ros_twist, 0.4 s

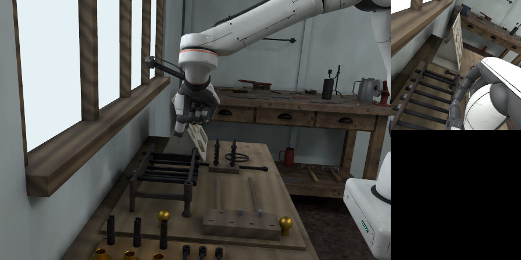R 662 -56 209, 19 -7 -98, -6 -100 6, 0, tips 24 51 154, 26 80 156, 9 64 89, -14 61 79, -31 59 72. Base. Camera 476 891 481, 15 -96 -26, -98 -16 5

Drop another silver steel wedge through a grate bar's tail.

twist: {linear: {x: 0.171, y: -0.137, z: -0.068}, angular: {x: 0.02, y: -0.10, z: -0.01}}
gripper: {position: 0.000}
thumb: {thumb_x: 0.000, thumb_y: 0.000, thumb_z: 0.000}
index: {index_x: 0.000, index_y: 0.000, index_z: 0.000}
middle: {middle_x: 0.000, middle_y: 0.000, middle_z: 0.000}
ring: {ring_x: 0.000, ring_y: 0.000, ring_z: 0.000}
little: {little_x: 0.000, little_y: 0.000, little_z: 0.000}
cmd_vel: {linear: {x: 0.000, y: 0.000}, angular: {z: 0.000}}
